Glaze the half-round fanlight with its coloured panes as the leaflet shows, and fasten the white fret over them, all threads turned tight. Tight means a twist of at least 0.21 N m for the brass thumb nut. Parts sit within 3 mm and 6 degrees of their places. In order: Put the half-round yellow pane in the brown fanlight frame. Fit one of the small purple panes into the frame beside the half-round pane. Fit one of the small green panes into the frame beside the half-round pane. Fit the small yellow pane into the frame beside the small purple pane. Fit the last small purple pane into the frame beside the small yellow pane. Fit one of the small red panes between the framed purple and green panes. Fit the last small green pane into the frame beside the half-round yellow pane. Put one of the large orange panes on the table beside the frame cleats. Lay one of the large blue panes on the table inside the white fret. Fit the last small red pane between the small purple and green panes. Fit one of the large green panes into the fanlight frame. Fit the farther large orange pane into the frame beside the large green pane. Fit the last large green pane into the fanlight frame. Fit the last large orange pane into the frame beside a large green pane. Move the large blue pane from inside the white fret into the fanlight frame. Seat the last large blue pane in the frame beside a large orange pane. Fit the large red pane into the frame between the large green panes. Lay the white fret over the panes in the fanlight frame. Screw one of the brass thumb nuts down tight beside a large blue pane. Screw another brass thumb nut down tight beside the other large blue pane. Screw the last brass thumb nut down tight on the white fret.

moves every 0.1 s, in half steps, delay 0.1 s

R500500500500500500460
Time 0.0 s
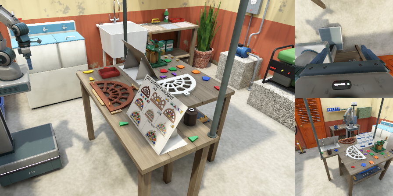C532 R316645584500600500547500412110e243551619

R505504511500500500460
R515512529500500500473
R529522552
R541532573
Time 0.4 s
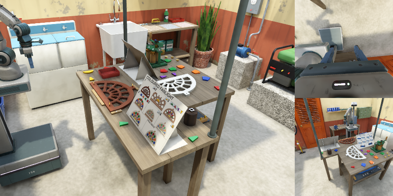C532 R319647590500600500547500412063e245550619

R549538590
R554542601
R556544606
R559546610
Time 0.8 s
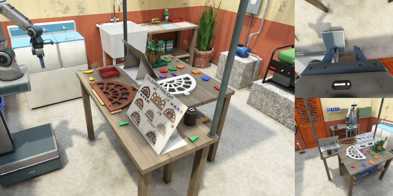C532 R329656609499600499547500412063e256550623

R559546610
R558546608
R558544608
R559544610
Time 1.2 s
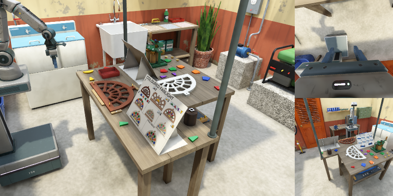C532 R341665631499600499547500412063e271552630

R559546610
R558546608
R558544608
R559544610
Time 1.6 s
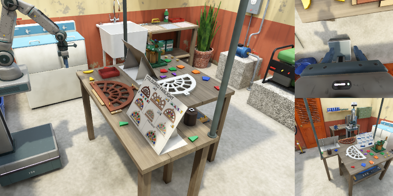C532 R352674653499600499547500412063e286558641

R558546608
R558546608
R558544608
R558544608
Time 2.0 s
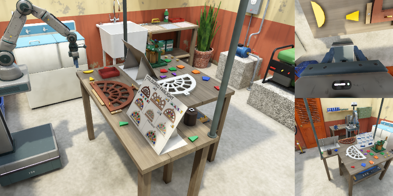C532 R363683672499600499547500412063e297565651

R555546604
R553550597
R546552582
R538554568
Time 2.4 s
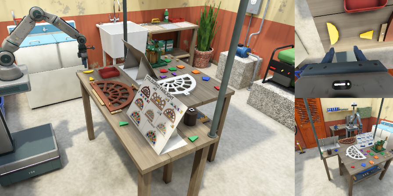C532 R374694694499600499547500412063e310582666

R527554546501500498500
R516552526
R508536512
R503516503
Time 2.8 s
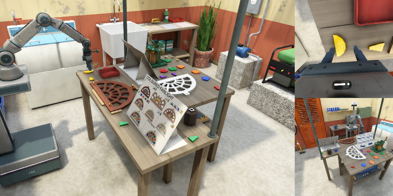C532 R378704701500600500547500412063e315591671

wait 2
R500500500
hold
R498502501
R490506507
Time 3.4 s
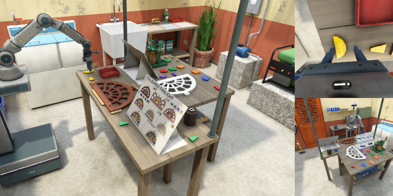C532 R378704701500600500547500412063e315591672

R481514514500502500500
R485524513
R493530504500502500500
R500528500
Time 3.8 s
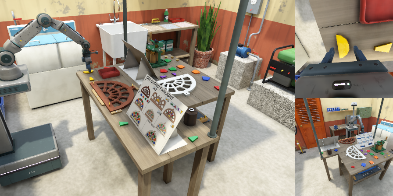C532 R375708703500600500546500411063e315593674

R500520500
R500510500
hold
hold
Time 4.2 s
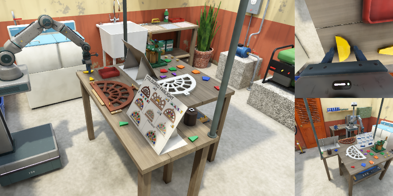C532 R375712703500600500546500411063e316594674

R500498500500500500466
R500500500
hold
hold
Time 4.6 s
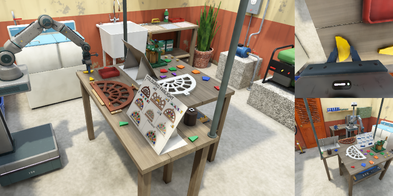C532 R375711703500600500546500411040e316594674

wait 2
R500498500
R500490500e495492506
R500476500e495476506
R500458500e497460503
R500446500e498450499
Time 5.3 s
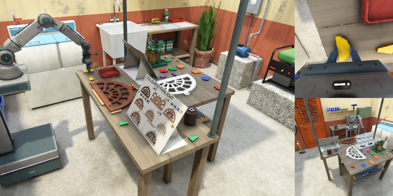C532 R375708703500600500546500411040e315592675

R500444500e498448499
R500448500e498450499
R500454500e500456500
R500456500e500458500
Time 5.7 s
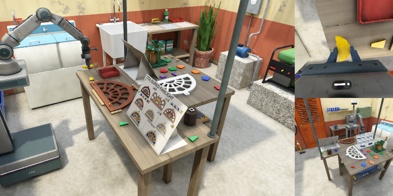C532 R375696703500600500546500411040e315580674

R500458500e500458500
R500460500e500458500
R500462500e502460501
R500470500e505464503
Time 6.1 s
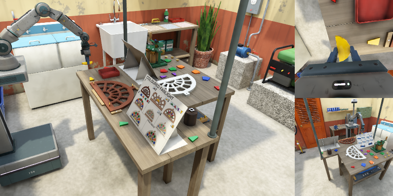C532 R375689703500600500546500411040e315574674

R500482500
hold
hold
hold
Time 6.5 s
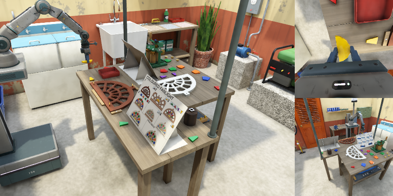C532 R375686703500600500546500411040e315569675

hold
hold
B504500494
B511500484
B521499470
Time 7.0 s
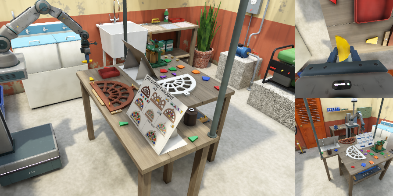C532 R376686703500600500546500411040e316569675

R503502497 B529499456
B537498445
R503500497 B544497437
B550497429
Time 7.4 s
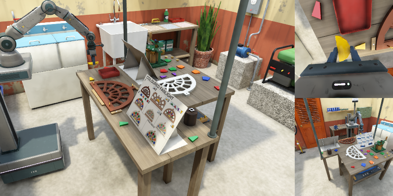C532 R397686689500600500533500406040e338569668

B554496424
B556496420
R499498498 B557496418
B556496420
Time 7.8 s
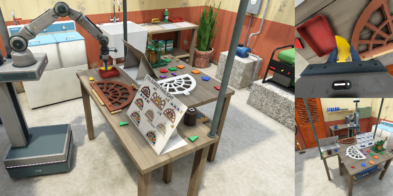C532 R430686661500600500512500401040e367569653

B554496422
B550496427
B545497436
B539497446
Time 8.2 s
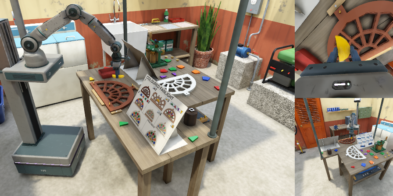C532 R452686630500600500493500400040e386569637

B531498457
R499498502 B523499468
B514499482
hold
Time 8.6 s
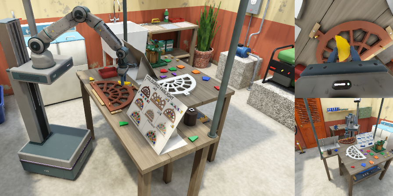C532 R464686606500600500479500402040e399569623

R499498502
hold
hold
hold
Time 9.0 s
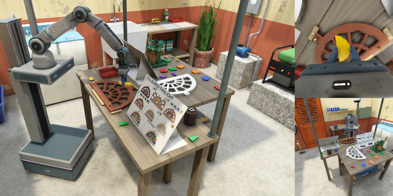C532 R465686605500600500478500402040e401569622

R489502499500488500500 B500500500
R479504500500474500500
R472508498500458500500
R468510497500446500500
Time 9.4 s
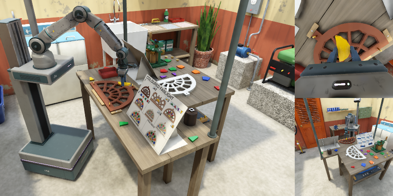C532 R463687605500600500490500400040e399567620

R464510499500436500500
R464508499500430500500
R466510500500428500500
R468510499499426502500
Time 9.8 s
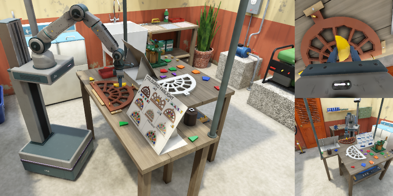C532 R456689605500600500535500407040e397564614

R470510499498426501500
R470510499500426500500
R470510497500426500500
R472510496501426502500
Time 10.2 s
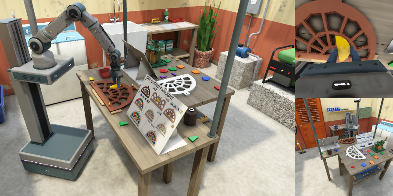C532 R449691605500600500578500437040e394563608

R472512498500426500500
R470514499500426500500
R470514499500426500500
R470516499498426501500
